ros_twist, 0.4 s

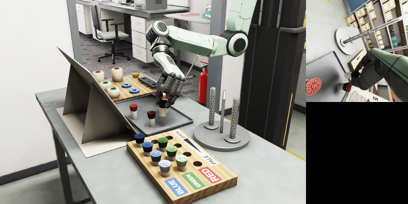R 555 21 100, 47 6 -88, -8 100 2, 12, tips 19 33 149, 21 76 150, 8 53 80, -13 49 71. Camera 1148 751 504, -55 -74 -40, -79 61 -2

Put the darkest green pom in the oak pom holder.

twist: {linear: {x: 0.159, y: 0.135, z: 0.043}, angular: {x: -0.01, y: 0.00, z: 0.41}}
gripper: {position: 0.000}
thumb: {thumb_x: 0.000, thumb_y: 0.000, thumb_z: 0.000}
index: {index_x: 0.000, index_y: 0.000, index_z: 0.000}
middle: {middle_x: 0.000, middle_y: 0.003, middle_z: -0.006}
ring: {ring_x: 0.000, ring_y: 0.002, ring_z: -0.006}
